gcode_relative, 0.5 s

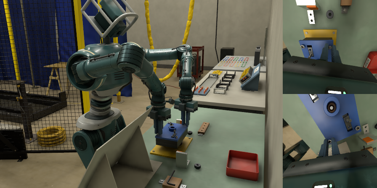R 337 -78 926, 0 0 -100, 97 -25 0, 11. L 425 73 926, 0 0 -100, 97 -23 0, 11. Base. Camera 755 -1127 1434, -41 87 -27, 91 42 -3

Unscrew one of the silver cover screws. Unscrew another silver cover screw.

T1 G91 G1 X0.4 Y-0.1 Z0.0 A0.0 B0.0 C-0.8 S26.4
T2 G91 G1 X0.1 Y0.8 Z0.3 A-0.1 B-0.4 C-0.8 S26.4
